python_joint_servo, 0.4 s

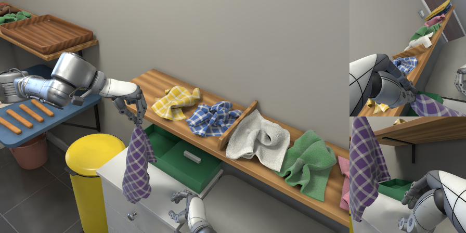R joints 44 67 -80 89 20 27 85, 641 -249 867, -1 71 -70, 84 38 38, 26, tips 15 30 134, 26 71 135, 7 72 135, -11 43 71. L joints 68 31 -50 117 39 -77 50, 640 -73 1131, 26 -18 -95, -74 60 -32, 0, tips 18 -45 135, 26 -56 136, 7 -52 136, -11 -46 60. Torso joints 725. Base. Camera 211 -571 1637, 62 51 -60, 67 -74 7
right.servo_j([0.774, 1.178, -1.398, 1.547, 0.342, 0.467, 1.479])
right.gripper.move(0.026)
right.move_thumb(0.015, 0.030, 0.134)
right.move_index(0.026, 0.071, 0.135)
right.move_middle(0.007, 0.072, 0.135)
right.move_ring(-0.011, 0.043, 0.071)
left.servo_j([1.192, 0.543, -0.879, 2.044, 0.673, -1.348, 0.869])
left.gripper.move(0.000)
left.move_thumb(0.018, -0.045, 0.135)
left.move_index(0.026, -0.056, 0.136)
left.move_middle(0.007, -0.052, 0.136)
left.move_ring(-0.011, -0.046, 0.060)
torso.move(0.725)
base.move(0.000, 0.000, 0.000)

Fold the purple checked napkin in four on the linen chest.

right.servo_j([0.730, 1.168, -1.362, 1.591, 0.447, 0.440, 1.573])
right.gripper.move(0.025)
right.move_middle(0.007, 0.071, 0.135)
left.servo_j([1.183, 0.642, -0.833, 2.022, 0.934, -1.166, 0.598])
left.move_thumb(0.021, -0.069, 0.125)
left.move_index(0.022, -0.044, 0.131)
left.move_middle(0.005, -0.041, 0.130)
